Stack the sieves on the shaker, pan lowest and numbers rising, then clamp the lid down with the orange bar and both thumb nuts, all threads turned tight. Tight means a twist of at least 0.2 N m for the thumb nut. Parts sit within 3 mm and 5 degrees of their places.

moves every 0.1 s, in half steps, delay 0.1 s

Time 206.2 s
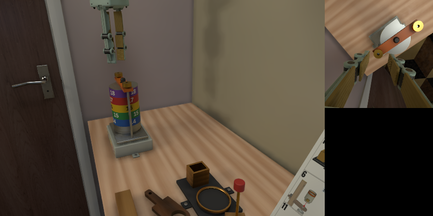C522 R456531460500600501461501408050e434404353

R489440445
R482446419
R481456407
R488472435
R495490474
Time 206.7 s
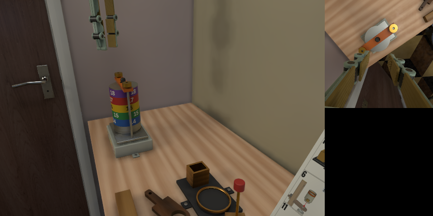C522 R452517443500600502461502408050e431386338

hold
R500504502
hold
hold
hold
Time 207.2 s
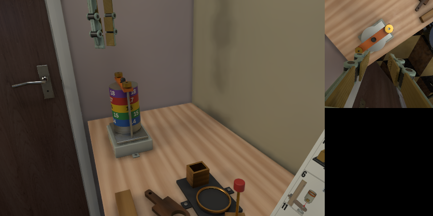C522 R452517441500600501461500408050e430384336

hold
hold
hold
hold
hold
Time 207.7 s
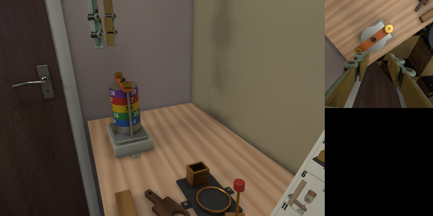C522 R452517441500600500461500408050e430384336

hold
hold
hold
hold
hold
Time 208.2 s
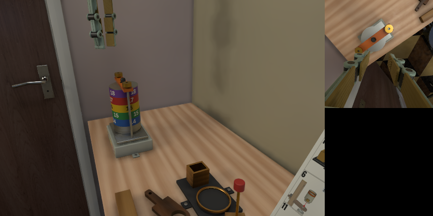C522 R452517441500600500461500408050e430384336

done
